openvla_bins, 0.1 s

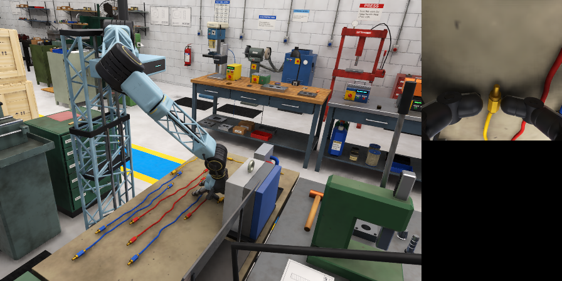R 47 268 1246, 9 73 67, -86 -28 43, 20, tips 0 -23 158, 30 124 158, 0 20 160, -30 125 157. Base. Camera 746, 5 -92 -40

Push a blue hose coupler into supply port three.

128 128 128 128 128 128 17 128 128 128 128 128 128 128 128 128 128 128 128 128 128 128
